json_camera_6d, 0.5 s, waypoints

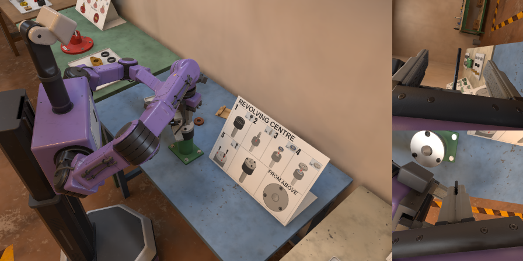R -32 -39 1185, 1 70 71, 86 35 -36, 4. L -62 -9 1157, 26 68 -68, 1 71 71, 94. Base. Camera 1883, -1 -70 -71
{"right": {"position": [-0.032, -0.039, 1.185], "rotation": [0.505, -0.617, 0.603, 0.863, 0.351, -0.363], "gripper": 0.004}, "left": {"position": [-0.062, -0.009, 1.157], "rotation": [-0.964, 0.194, -0.180, 0.010, 0.707, 0.707], "gripper": 0.094}, "base": [0.000, 0.000, 0.000]}

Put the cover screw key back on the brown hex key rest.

{"right": {"position": [-0.032, -0.039, 1.185], "rotation": [0.506, -0.615, 0.605, 0.862, 0.351, -0.364], "gripper": 0.000}, "left": {"position": [-0.062, -0.009, 1.157], "rotation": [-0.965, 0.190, -0.182, 0.006, 0.707, 0.708], "gripper": 0.002}, "base": [0.000, 0.000, 0.000]}
